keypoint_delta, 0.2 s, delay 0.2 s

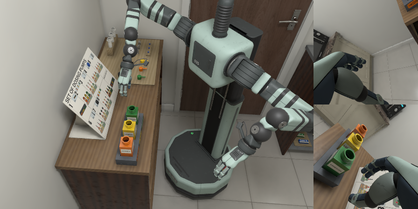R -150 887 930, -4 100 -2, -30 -3 -95, 47, tips 13 10 104, 20 69 105, 6 69 106, -8 34 55. L 265 874 491, -1 100 0, 87 1 50, 81, tips 13 10 103, 18 -89 104, 3 -89 105, -11 -90 102. Base. Camera 1067, 0 73 69, 100 0 0

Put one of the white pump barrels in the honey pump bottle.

R463504596508499492494500512t500504500i500499500m500498500r500500500 L500500500500500500500499500 B500500500
